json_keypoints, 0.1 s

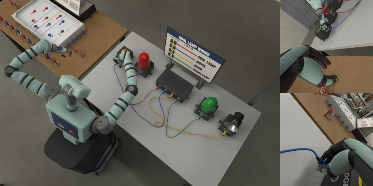R 659 26 51, 4 1 -100, 9 100 2, 9, tips 13 29 103, 18 51 105, 4 51 105. L 463 370 147, 9 -5 -99, -68 73 -10, 28, tips 13 -19 105, 18 -60 105, 3 -60 106. Base. Camera -34 -657 1526, 34 23 -91, 52 -86 -3
{"right": {"points": [655.1, 24.1, 170.7, 657.9, 11.0, 50.6, 660.7, 40.1, 51.1], "thumb": [13.4, 29.1, 103.4], "index": [18.1, 51.1, 104.8], "middle": [3.6, 50.9, 104.7]}, "left": {"points": [452.1, 376.6, 266.3, 446.9, 387.6, 144.6, 479.5, 352.7, 149.5], "thumb": [13.1, -19.2, 104.5], "index": [17.7, -59.5, 105.1], "middle": [3.4, -60.1, 105.8]}, "base": [0.0, 0.0, 0.000]}

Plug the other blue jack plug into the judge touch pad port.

{"right": {"points": [657.9, 23.8, 171.0, 661.4, 15.2, 50.9, 663.4, 35.1, 51.2], "thumb": [14.7, 39.4, 100.2], "index": [16.8, 44.3, 102.0], "middle": [3.8, 47.1, 103.1]}, "left": {"points": [452.3, 376.6, 266.2, 447.0, 387.6, 144.4, 479.7, 352.7, 149.4], "thumb": [13.0, -19.4, 104.5], "middle": [3.4, -60.1, 105.7]}}
